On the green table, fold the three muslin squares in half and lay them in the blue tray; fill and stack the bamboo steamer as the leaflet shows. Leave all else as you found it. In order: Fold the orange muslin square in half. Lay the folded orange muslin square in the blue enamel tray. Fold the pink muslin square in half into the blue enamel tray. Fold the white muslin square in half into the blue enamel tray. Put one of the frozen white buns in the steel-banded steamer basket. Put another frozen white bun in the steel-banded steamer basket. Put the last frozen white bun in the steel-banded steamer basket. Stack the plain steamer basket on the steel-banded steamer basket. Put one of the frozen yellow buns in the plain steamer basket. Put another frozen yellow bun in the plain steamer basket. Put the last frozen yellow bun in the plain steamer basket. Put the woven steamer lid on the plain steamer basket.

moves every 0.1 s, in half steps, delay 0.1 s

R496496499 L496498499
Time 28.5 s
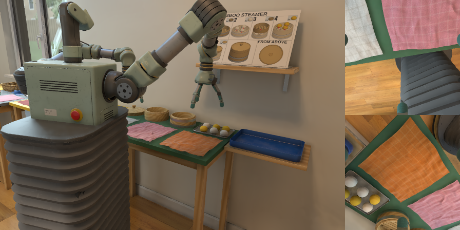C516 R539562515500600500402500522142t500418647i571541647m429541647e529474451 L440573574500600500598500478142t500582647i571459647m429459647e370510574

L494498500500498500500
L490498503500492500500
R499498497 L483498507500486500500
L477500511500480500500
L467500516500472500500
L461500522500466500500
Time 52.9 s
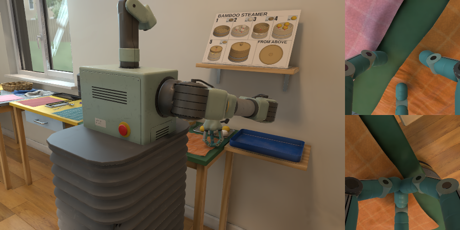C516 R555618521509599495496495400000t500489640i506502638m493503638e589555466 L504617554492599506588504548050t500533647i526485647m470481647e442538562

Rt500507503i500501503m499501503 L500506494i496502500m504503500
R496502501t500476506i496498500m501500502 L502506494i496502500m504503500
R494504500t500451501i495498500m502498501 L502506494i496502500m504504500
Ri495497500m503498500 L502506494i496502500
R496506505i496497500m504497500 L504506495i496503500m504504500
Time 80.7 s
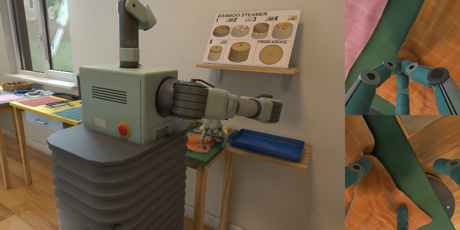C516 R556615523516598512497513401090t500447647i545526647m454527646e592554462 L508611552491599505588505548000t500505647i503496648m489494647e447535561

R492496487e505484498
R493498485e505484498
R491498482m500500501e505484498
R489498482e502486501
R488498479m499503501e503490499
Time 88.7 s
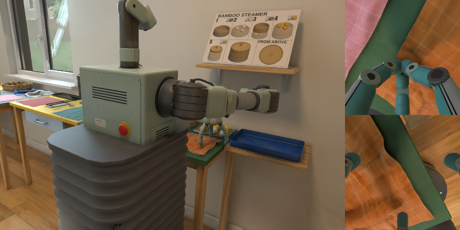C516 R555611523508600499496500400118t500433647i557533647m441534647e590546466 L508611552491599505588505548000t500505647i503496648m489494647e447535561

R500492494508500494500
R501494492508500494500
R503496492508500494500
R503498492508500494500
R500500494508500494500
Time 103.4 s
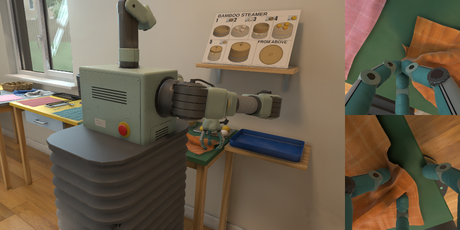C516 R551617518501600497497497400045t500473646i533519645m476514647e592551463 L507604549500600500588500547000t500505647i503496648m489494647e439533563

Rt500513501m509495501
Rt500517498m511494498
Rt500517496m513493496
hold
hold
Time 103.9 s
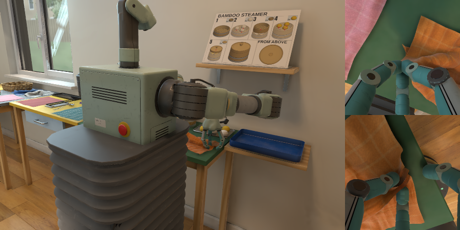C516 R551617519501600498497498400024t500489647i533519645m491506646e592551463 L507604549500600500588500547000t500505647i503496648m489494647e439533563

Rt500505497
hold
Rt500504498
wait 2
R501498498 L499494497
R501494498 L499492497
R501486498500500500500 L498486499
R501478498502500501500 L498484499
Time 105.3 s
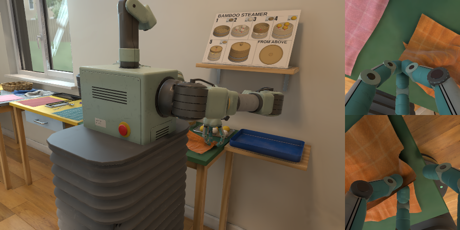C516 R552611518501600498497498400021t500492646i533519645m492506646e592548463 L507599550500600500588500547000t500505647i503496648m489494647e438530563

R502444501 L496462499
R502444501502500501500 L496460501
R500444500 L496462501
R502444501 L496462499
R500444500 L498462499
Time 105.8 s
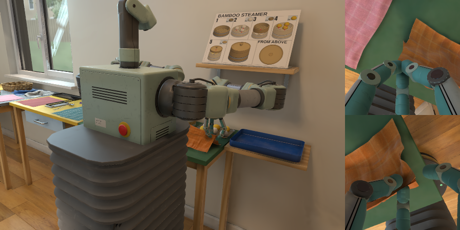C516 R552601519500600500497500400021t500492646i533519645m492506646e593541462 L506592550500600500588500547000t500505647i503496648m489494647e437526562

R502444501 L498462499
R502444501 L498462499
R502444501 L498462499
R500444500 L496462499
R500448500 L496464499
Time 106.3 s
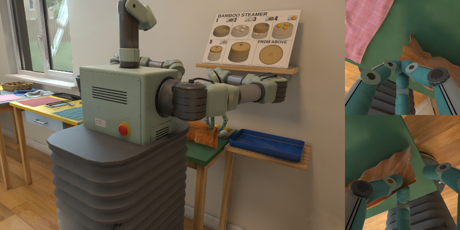C516 R553591519500600500497500400021t500492646i533519645m492506646e593534462 L506586550500600500588500547000t500505647i503496648m489494647e437522562

R500452500e497480503 L498466499
R500460500 L498472499
R500466500 L498476499
R500472500 L499480497
R500478500 L499484497
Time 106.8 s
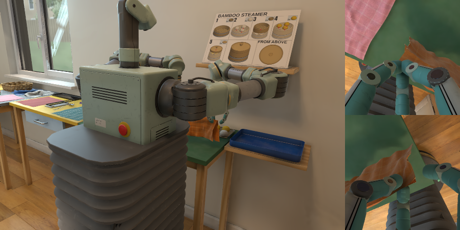C516 R553583520500600500497500400021t500492646i533519645m492506646e593530462 L506580550500600500588500547000t500505647i503496648m489494647e436518561

hold
hold
hold
hold
hold
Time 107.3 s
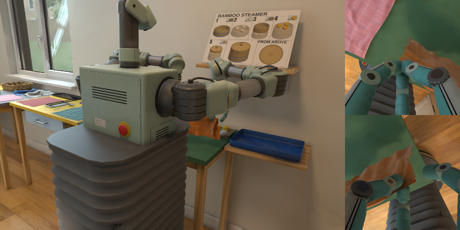C516 R553581520500600500497500400021t500492646i533519645m492506646e593528462 L506579550500600500588500547000t500505647i503496648m489494647e436517561

hold
hold
hold
B501495500
B502485500
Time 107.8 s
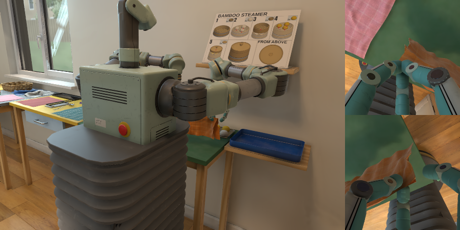C516 R553581520500600500497500400021t500492646i533519645m492506646e593528462 L506579550500600500588500547000t500505647i503496648m489494647e436517561

B504473501
B505462501
B507452501
B508443501
B510437501
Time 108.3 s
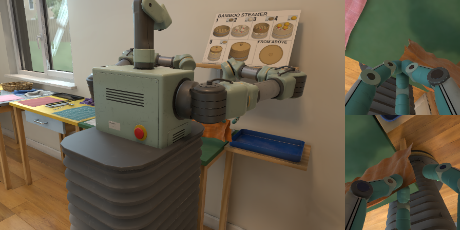C516 R569581513500600500497500400021t500492646i533519645m492506646e606528456 L522579543500600500588500548000t500505647i503496648m489494647e450517555

B510433501
B510431502
B510431502
R499496496 L497496497 B510434501
B509439501
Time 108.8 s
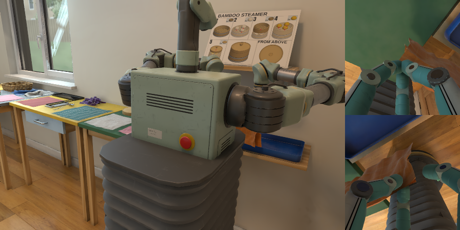C516 R601581499500600500498500400021t500492646i533519645m492506646e637528443 L553579529500600500588500548000t500505647i503496648m489494647e480517541

B508445501
B507453501
B505463501
B503475501
B502487500
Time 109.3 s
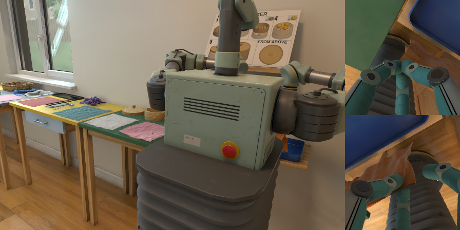C516 R624581489500600500498500400021t500492646i533519645m492506646e662528433 L576579519500600500588500548000t500505647i503496648m489494647e504517530

hold
hold
hold
hold
hold
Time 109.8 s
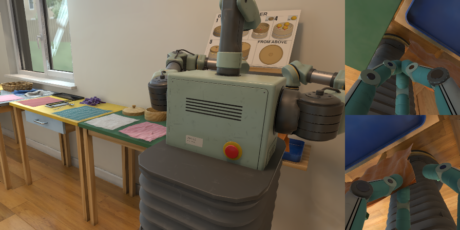C516 R624581489500600500498500400021t500492646i533519645m492506646e665528432 L576579519500600500587500548000t500505647i503496648m489494647e507517528

hold
hold
hold
hold
hold
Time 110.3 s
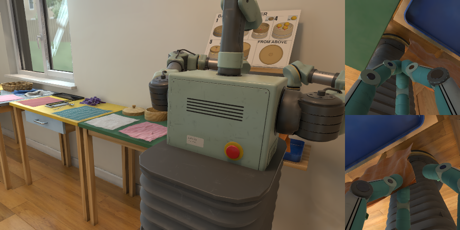C516 R625581489500600500498500400021t500492646i533519645m492506646e665528431 L577579518500600500588500548000t500505647i503496648m489494647e507517528

hold
R503496499503500499500 L502496501503500499500
R506496502505500498500 L506496502505500498500
R511494506508500494500 L508496507508500494500
R514492507511500493500 L512494508511500493500
R520490511516502491500 L516494514516500491500
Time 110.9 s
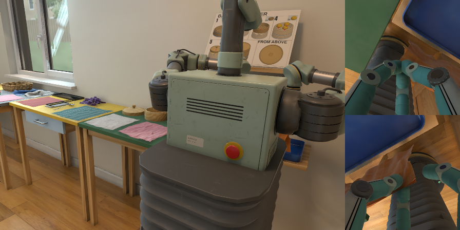C516 R626581489502600502498502400021t500492646i533519645m492506646e665528431 L578579519501600502588498548000t500505647i503496648m489494647e507517528

R523490514518502489500 L521492518519500488500
R530488519522502486500 L526492522524502485500
R533488520524502485500 L530494525525502483500
R537492523525500483500 L531498527524502485500
R536498525524500485500 L532502530524500485500
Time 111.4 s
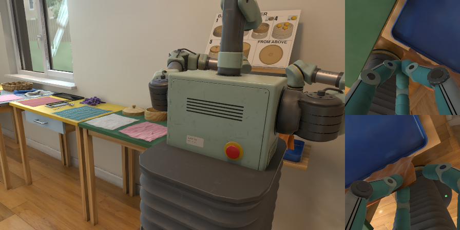C516 R631579493509598515498516401021t500492647i533519645m492506646e667527428 L583578523510598516587484546000t500505647i503497648m489494647e508516528

R535506529520500486500 L529510531521500488500
R532514530517502489500 L527516532518500489500
R528522531513502492500 L523522533513500492500
R524526529511500493500 L521526532510500495500
R522530529508500494500 L519530532508500496500
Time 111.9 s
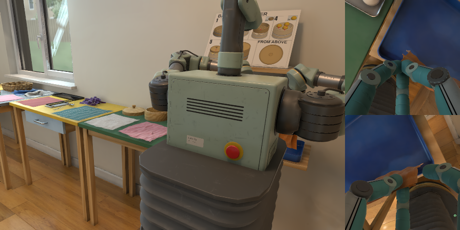C516 R637581500517595527499528404021t500491647i533519645m492505647e668529426 L589580530517595527586472543000t500505647i503497648m489494647e510518528

R520530528506500496500 L517532531506500496500
R520532528506500496500 L515532530506500496500
R520532528 L516532533506500496500
R520534528505500498500 L515532530
R520532528505500498500 L517532531505500498500
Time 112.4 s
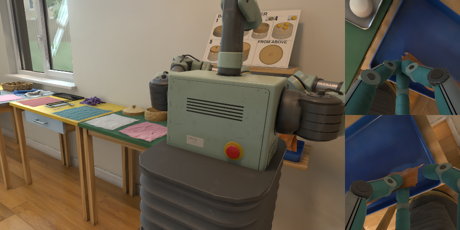C516 R641587506519593531500532405021t500491647i533519645m492505647e668534428 L593586536520593531585468542000t500505647i503497648m489494647e512522529

R520534528505500498500 L515532530505500498500
R519532530 L517532531
R519534530503500497500 L517534531505500498500
R519534530503500497500 L516532533
R522532529 L516532533
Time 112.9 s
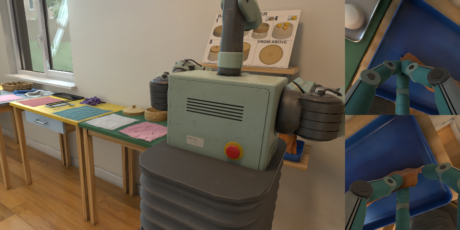C516 R645594512520592534501534406021t500491647i533519645m492505647e667538430 L597593542521592534585466541000t500505647i503497648m489494647e515527529

R522532529 L516532533
R522532529 L516532533
R519532530 L516532533
R519532530 L516530533
R519532530 L514530532
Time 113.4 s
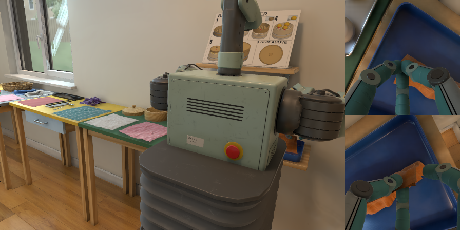C516 R649600518521592534501535406021t500491647i533519645m492505647e665543432 L601599548521591534584465541000t500505647i503497648m489494647e518532529

R521532531 L515532530
R522532529 L517530531
R522532529 L517532531
R522530529 L516530533
R521530531 L516530533
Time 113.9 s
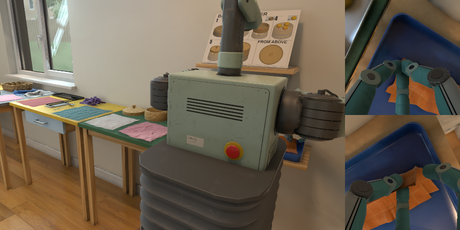C516 R653606524521591535501535406021t500491647i533519645m492505647e662547436 L605605555521591534584465541000t500505647i503497648m489494647e522537528

R521530531497502501500 L516530533500498500500
R519528530 L514526532497498501500
R519524525 L513522530
R516520522497500501500 L511518525497500503500
R513516517497500501500 L509514522
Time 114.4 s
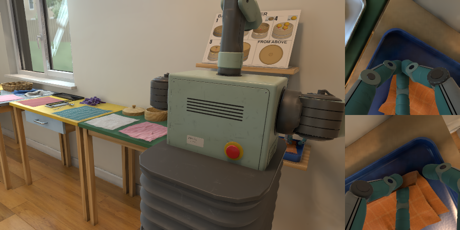C516 R657612531521592533500534406021t500491647i533519645m492505647e657550441 L608611561521592533584466541000t500505647i503497648m489494647e528542526

R510510514497500501500 L507510517497500501500
R508508509497500501500 L504508514
hold
hold
hold
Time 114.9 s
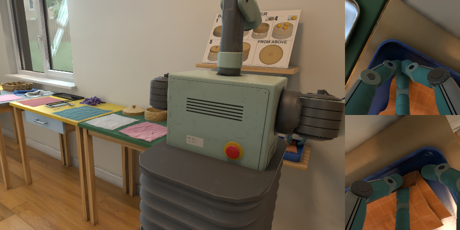C516 R658614533520593532501532405020t500491647i531518645m492505647e654551444 L610613564520593532585467542000t500505647i503497648m489494647e532544524

hold
hold
R501502496t500490500i481489501m492504500 Lt500472479i465522465m534520470
R501502498t500488500i477487501m491504500 Lt500487490i481512483m521512485
R498500499i482490500 Lt500505497i503500495m503501496
R493496502t500498500i495497499m497501500 Lt500511499i511495498m496497499
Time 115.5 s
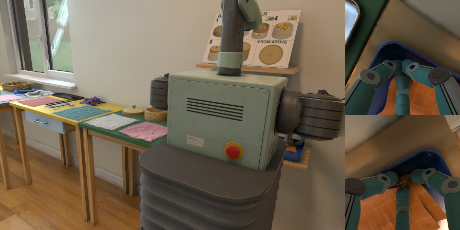C516 R659615533520593532500532405018t500482647i515508647m486508646e654552444 L610613564520593532585467542000t500506647i504497648m489495647e532544524

Rt500502500i502501500m501500500 Lt500512500i512493499m495496500
R494494498i503502500 L499494497t500508501i510494501m494496502
Lt500502501i505497502m497498501
Li504498502m499500501
R499496497
Lm501500500
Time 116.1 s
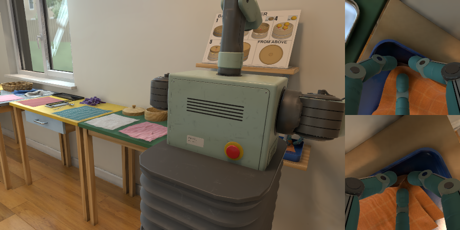C516 R658614534520593532500532405018t500483647i514508647m485509646e654552445 L610613564520593532585467542019t500517647i515491646m485491647e532544524

hold
Li501499501
Rt500496500i504502500m496502500 Lt500504500i505497501m496498500
R498490495t500494500i505503500m495503500 L495490496t500506500i506496500m495497500
R494480492i505503500 L494482494i507496500
R491468489 L491468489
R488456485 L489458483
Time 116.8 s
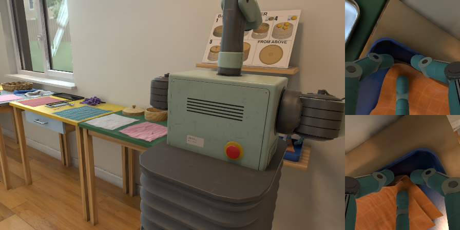C516 R658613533520593532500532405027t500478647i519511646m481511646e654551444 L610612564520593532585467542029t500522647i520488647m481489647e531544524

R482446477 L485448476i499501500
R479440469 L479440468i497502500
R471440461 L474440459
R462444455503500499500 L470444452
R458448450 L466450446503500499500
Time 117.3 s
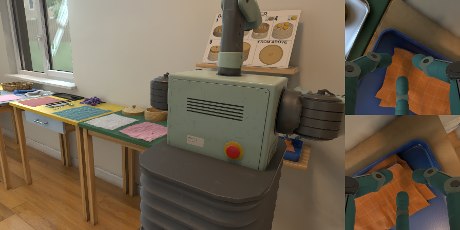C516 R655604529520593532500533405030t500477647i520512647m480511646e658545441 L607603559520592532585467542031t500523647i521488647m480488647e527537526

R454452448503500499500 L464454443
R457452447 L463458441
R454456448501500498500 L463458441503500499500
R459458452503500499500 L466462446
R463464460 L470466452
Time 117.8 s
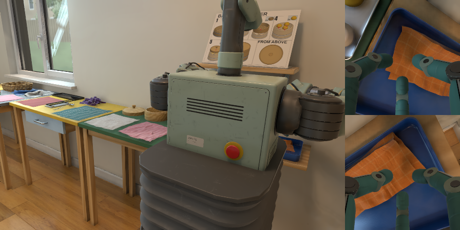C516 R647595520521592534500534406030t500477647i520512647m480511646e663539435 L601595549521592534584466541030t500523647i520488647m480488647e519530528

R471470467 L477472463
R477478475 L483478471
R485486482 L489486482500500500500
L493492489
hold
